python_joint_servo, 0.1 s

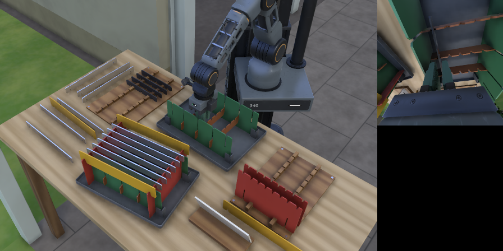R joints 40 18 108 0 55 91, 383 -274 926, 0 0 -100, -75 66 0, 13. Torso joints 429. Base. Camera 1446 -340 1952, -70 1 -71, 1 100 0
arm.servo_j([0.702, 0.308, 1.883, -0.005, 0.952, 1.591])
arm.gripper.move(0.013)
torso.move(0.429)
base.move(0.000, 0.000, 0.000)

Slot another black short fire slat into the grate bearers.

arm.servo_j([0.721, 0.267, 1.854, 0.000, 1.026, 1.569])
